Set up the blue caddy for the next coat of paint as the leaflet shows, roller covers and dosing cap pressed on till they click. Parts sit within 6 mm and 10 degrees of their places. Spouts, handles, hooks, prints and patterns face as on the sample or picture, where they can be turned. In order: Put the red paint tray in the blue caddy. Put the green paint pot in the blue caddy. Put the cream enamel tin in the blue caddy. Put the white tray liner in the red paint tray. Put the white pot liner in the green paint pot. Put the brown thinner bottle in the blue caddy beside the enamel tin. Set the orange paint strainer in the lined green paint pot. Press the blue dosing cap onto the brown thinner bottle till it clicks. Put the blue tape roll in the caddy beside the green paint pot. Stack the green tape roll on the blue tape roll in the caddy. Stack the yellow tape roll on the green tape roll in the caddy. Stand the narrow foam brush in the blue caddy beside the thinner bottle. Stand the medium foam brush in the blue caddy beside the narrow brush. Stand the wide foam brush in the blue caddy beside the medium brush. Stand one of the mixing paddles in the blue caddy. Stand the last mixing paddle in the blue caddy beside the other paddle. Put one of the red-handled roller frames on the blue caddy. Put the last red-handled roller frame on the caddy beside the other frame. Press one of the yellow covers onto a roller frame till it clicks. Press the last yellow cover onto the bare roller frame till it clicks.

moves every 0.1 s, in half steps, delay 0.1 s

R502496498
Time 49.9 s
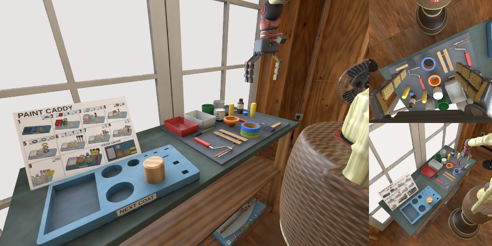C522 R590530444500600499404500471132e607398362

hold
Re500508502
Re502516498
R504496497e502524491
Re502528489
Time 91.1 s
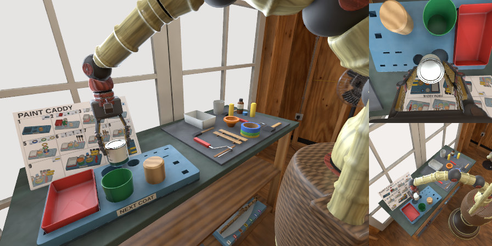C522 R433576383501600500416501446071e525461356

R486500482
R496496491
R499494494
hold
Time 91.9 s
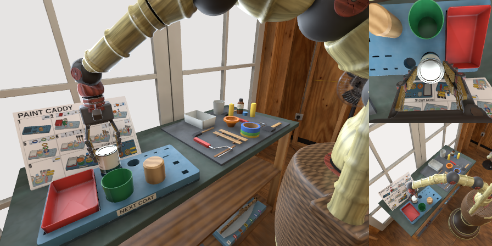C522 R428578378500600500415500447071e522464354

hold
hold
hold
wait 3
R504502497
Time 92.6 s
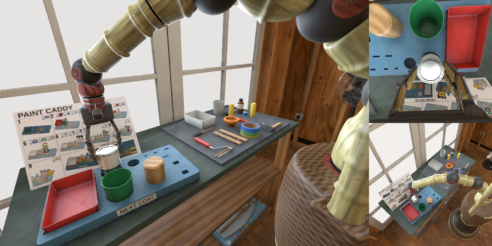C522 R429578378501600500415500447071e522464354

R503510495
R503520495
R504522497
R504528499
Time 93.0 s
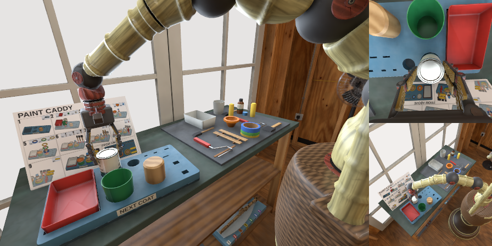C522 R429582378501600500415500447071e521466354

R504530499
R504526497
R504514497
R504502497
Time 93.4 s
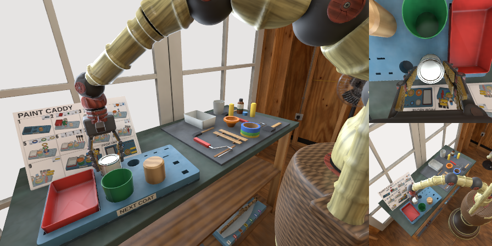C522 R429588378501600500415500447071e520469354

hold
hold
R502494500
R502496500500500500512
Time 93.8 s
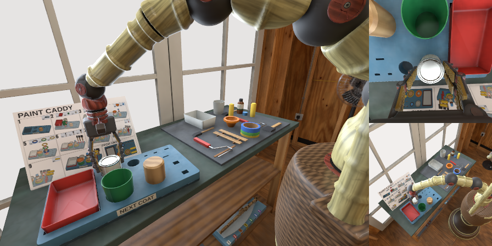C522 R429588378500600500415500447071e520469354

hold
hold
hold
hold
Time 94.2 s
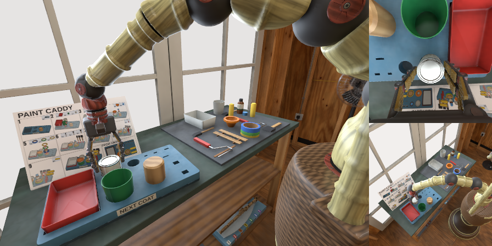C522 R429588378500600500415500447081e520469354

hold
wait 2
R504480499
R504464499
R507446503
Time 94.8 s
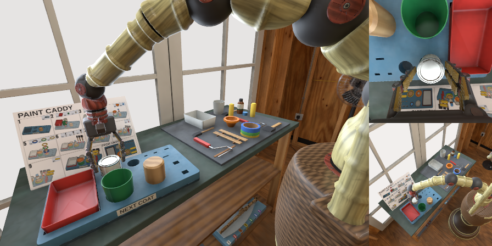C522 R429588378501600500415500447084e520469354

R515444511500500500540
R530454539500498500540
R549472564500498500540
R566484587500498500540
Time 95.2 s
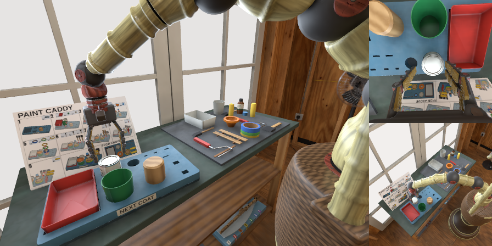C522 R432578383500600500416500446084e525461357

R570484594500498500540
R573482598500498500540
R572486596500498500535
R572488596
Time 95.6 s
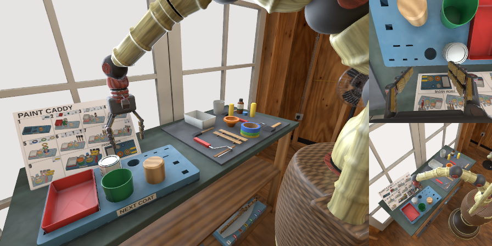C522 R446575402500600499417499445109e533455366

R573488598502498498500
R575490597
R575490597502498500500
R575492597502498500500
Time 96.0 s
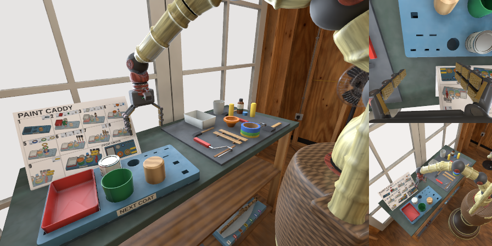C522 R460574421500600499417499444132e541453375

R575494597
R573494598502498500500
R573496598502498500500
R573496598502498500500
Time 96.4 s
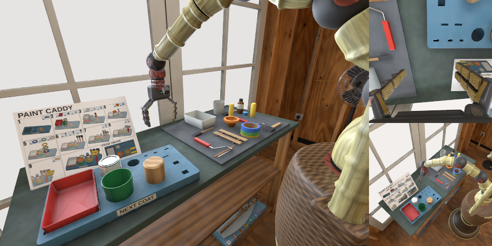C522 R474573441500600499418499443132e548452385

R573498598
R575502597502498500500
R574506595
R574508595502498500500
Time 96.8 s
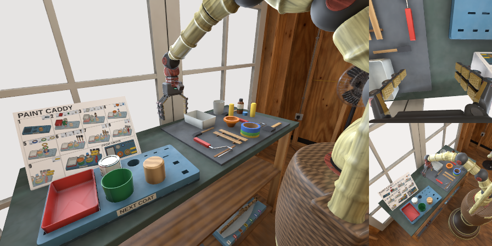C522 R487574458499600499419499442132e553454392

R572510596502498500500
R572514596
R572516596502498500500
R572520596
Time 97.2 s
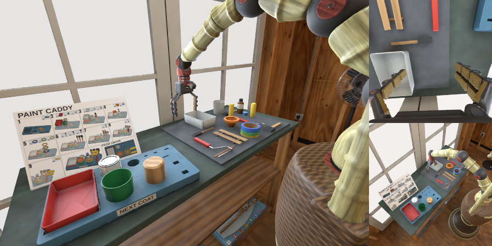C522 R501577478499600500420499440132e559459403

R572522594502498500500
R566520587502498500500
R560518576
R544512556502498500500
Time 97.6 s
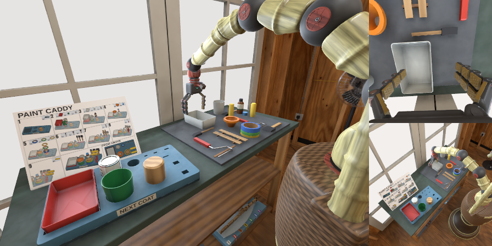C522 R516582499500600499421499439132e566470416

R530506537
R516502517
R510498510
R507498503
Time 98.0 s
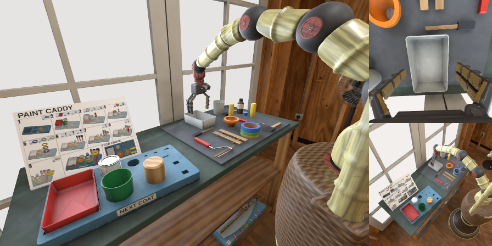C522 R521584506500600500421499439132e567474419

hold
hold
hold
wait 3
R502504498
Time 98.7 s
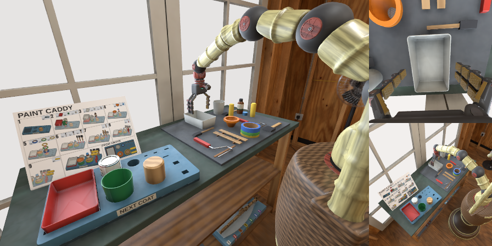C522 R522584506500600500421500439132e568474419

R502514500
R500528500
R500534500500498500500
R502530498
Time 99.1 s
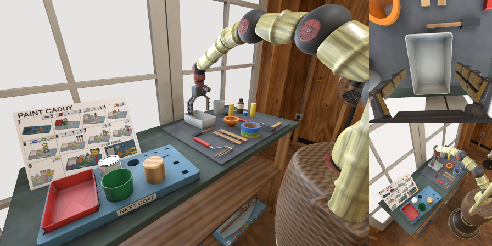C522 R521590507500600500421500438132e567478420

R504520497
hold
R504498497
R504496497
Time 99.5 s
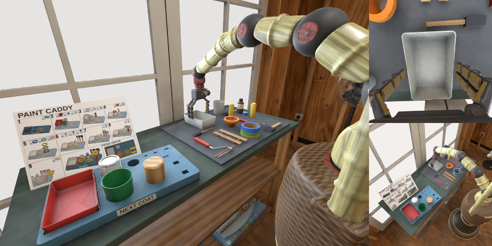C522 R521593507500600500422500438132e566479421

R504498497500500500487
hold
hold
hold
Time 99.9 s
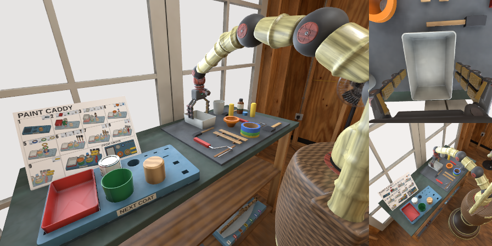C522 R522593507500600500422500438129e566479421

hold
hold
hold
hold
R502482498
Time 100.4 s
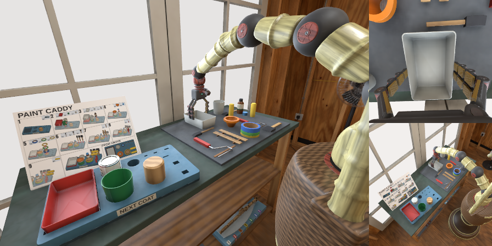C522 R522593507500600500422500438121e566479421

R501464496500502500500
R493434483502504502500
R484414469502506502500
R473398455502508502500
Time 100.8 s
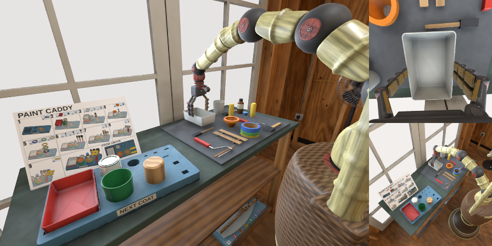C522 R520585505500600501421500439121e567475419

R469398447502508502500
R461406438502506502500
R458416431500504502500
R449428420498504502500
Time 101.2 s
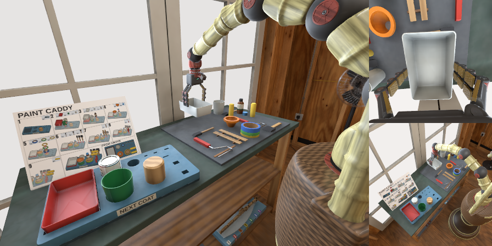C522 R512564492498600503418501443121e566457406

R446438415498504500500
R443454407
R440468406496500499500
R438482402493500497500
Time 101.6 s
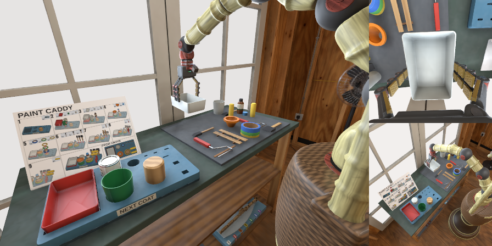C522 R500555475499600503417500445121e562448395

R438490402493498497500
R437496400495498497500
R437496400495498497500
R437494400495498497500
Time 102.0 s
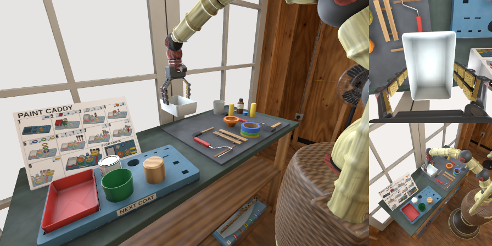C522 R488554458501600500417501444121e558446389

R437496400496496499500
R438496402498496498500
R440496402498496498500
R437496400
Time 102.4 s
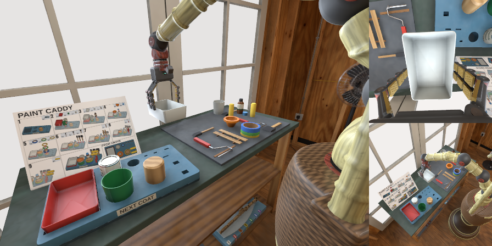C522 R473554436503600498418502442121e550445378

R437496400498496500500
R437496400
R438494402500496500500
R437496400
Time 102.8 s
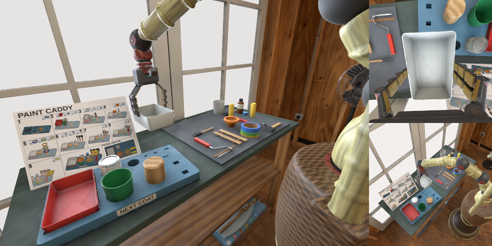C522 R462554419504600498420502441121e545445372

R437496400500496502500
R440496402
R438494402501498504500
R438496402501498504500
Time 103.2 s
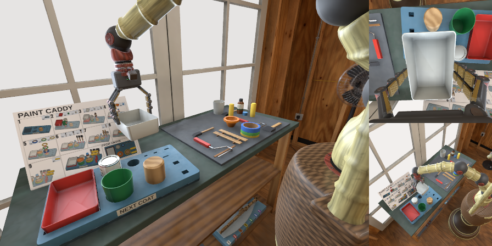C522 R449554400504600499421503439121e539447363

R437496400501498504500
R438496402499498506500
R438494402499498506500
R440496402499498506500
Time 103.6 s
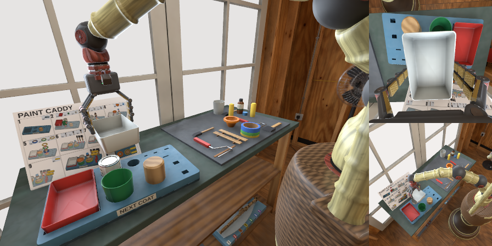C522 R435554381501600500421501438121e532450354

R439498400500500508500
R438508402
R440518404499502506500
R444540413499506504500
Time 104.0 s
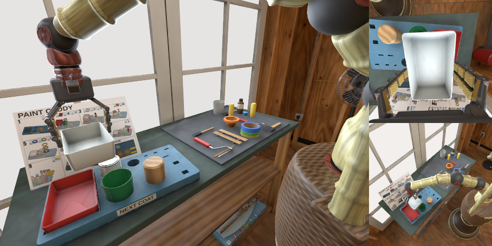C522 R420556359498600500421498438121e523458344

R452560424498510502500
R469574447500510498500
R483574467499510496500
R495560485499508496500
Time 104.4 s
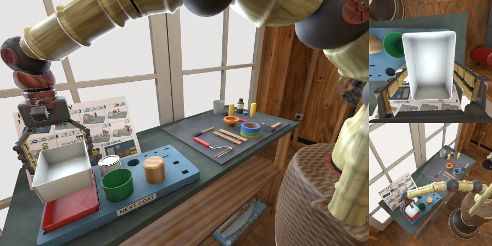C522 R412570347499600500417500444121e515470338

R501540494498506498500
R504518499498504500500
R506508501
R504502499
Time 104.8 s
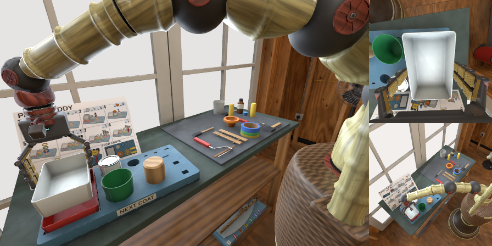C522 R412576347500600499416500446121e513474338

hold
hold
hold
hold
hold
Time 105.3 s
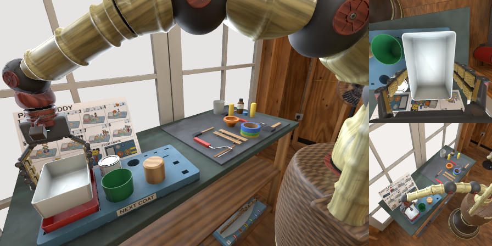C522 R412577347500600499416500446121e513475338

hold
R506494501
hold
hold
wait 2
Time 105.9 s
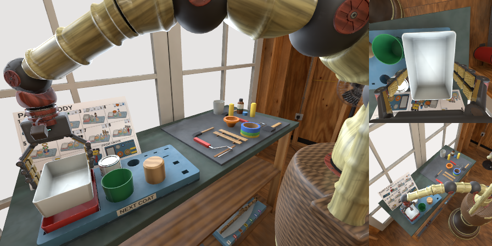C522 R412576347500600499416500446121e513474339

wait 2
R502504498
R502512498
R502522500502500500500
R502524500
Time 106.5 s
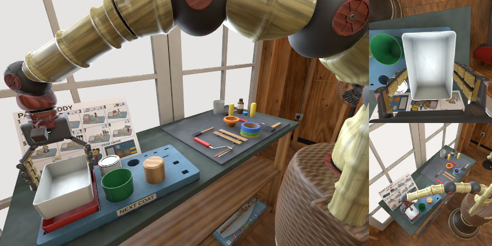C522 R412579347500600500416500446121e512476339

R504530499
R504534497500500502500
R504538499
R504536499
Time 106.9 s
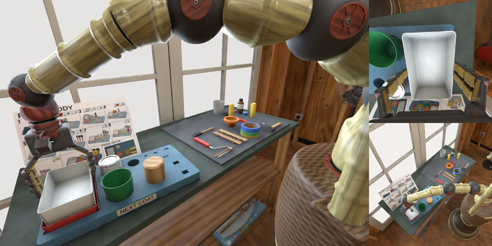C522 R412587347500600500416500446121e511480338

R504528499
R504518499
hold
hold
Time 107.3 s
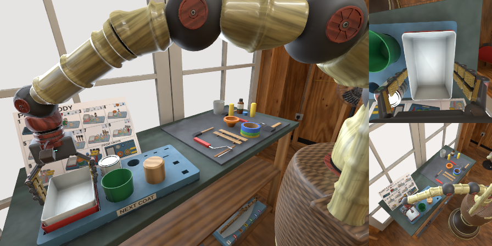C522 R412592347500600500416500446121e510482339

hold
R504496497
hold
hold
R504496499500500500511
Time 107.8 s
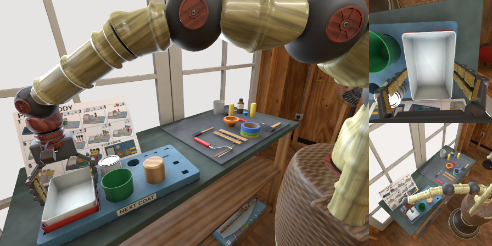C522 R412592347500600500416500446121e510482338

hold
hold
hold
hold
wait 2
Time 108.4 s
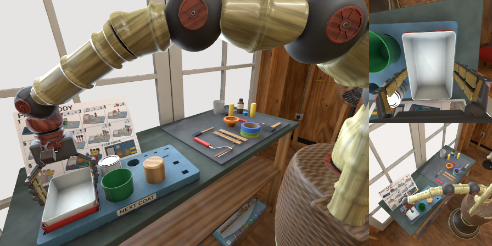C522 R412592347500600500416500446130e510482339

hold
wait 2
R504480499
R507460503500500500466
R518438519500498502500
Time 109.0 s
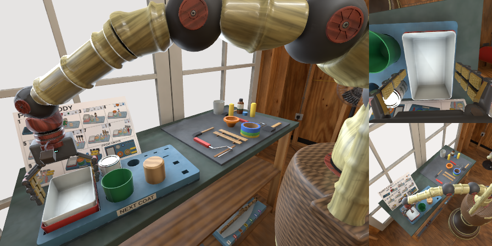C522 R412590347500600500416500446132e511480339

R532428538
R549422562500498500500
R558422576
R564432585
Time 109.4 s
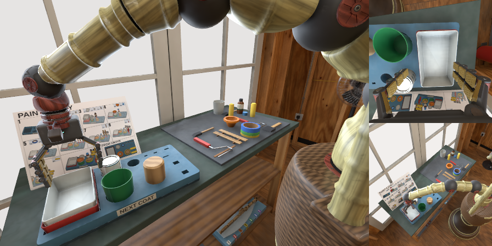C522 R419577356499600500416499445115e519466344

R567440589500502498500
R569452592
R573460598499504496500
R575474599499504496500
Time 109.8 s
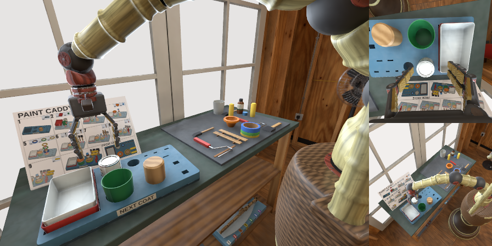C522 R430567371499600500416499446098e526457350

R575480601499504496500
R577490601499504496500
R577494601499506496500
R577496601499506496500
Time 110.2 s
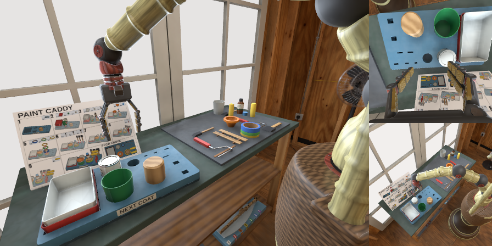C522 R446563394501600498414500449098e537449362

R577496601499506496500
R575494601500508498500
R577496601500508500500
R577498601500508500500
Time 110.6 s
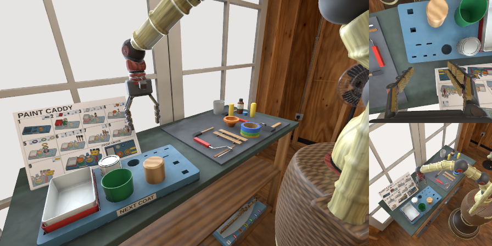C522 R461563414502600496412500453098e544447371

R575496601500506500500
R575496599502506502500
R575496599502508502500
R577496599502508502500
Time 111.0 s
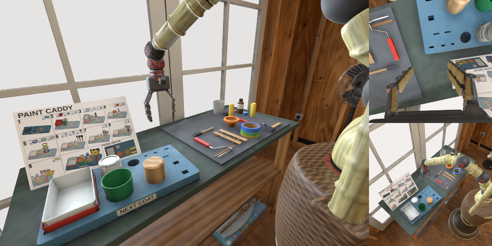C522 R476563435501600496410499457098e552446380

R575496601503506504500
R575496601505506503500
R577496601505506503500
R575496601507506503500
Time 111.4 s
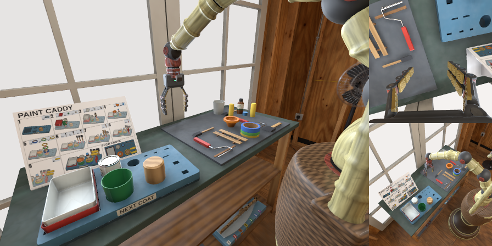C522 R491563455499600497408498461098e559447389

R575496601507506505500
R575496601507506505500
R577498599507506505500
R577500601509506502500
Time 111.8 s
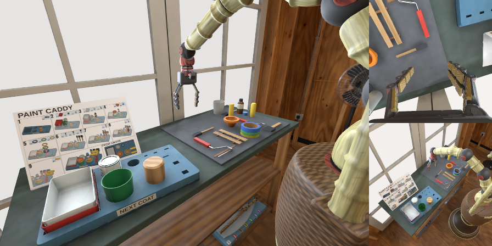C522 R504563473496600500407496465098e565448396

R575500601509504502500
R575504601509504502500
R575504601509504504500
R575506599511504504500
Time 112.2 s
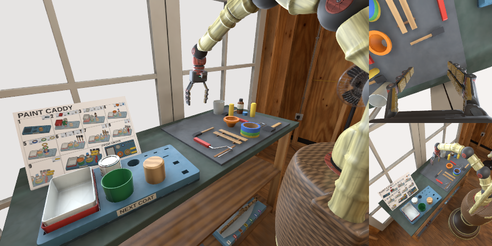C522 R521565496493600506405495468098e573454408

R575508599513502504500
R577512599513502502500
R575512599513502502500
R575512601515502503500
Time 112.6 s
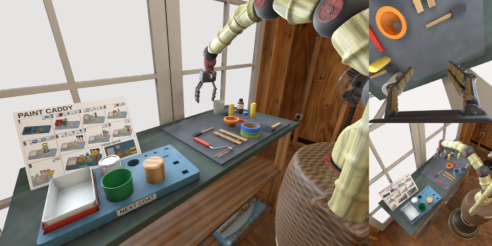C522 R535567516491599512405495469098e580462417

R575512599515500503500
R575510599516500501500
R573510598516500501500
R569512592516500501500
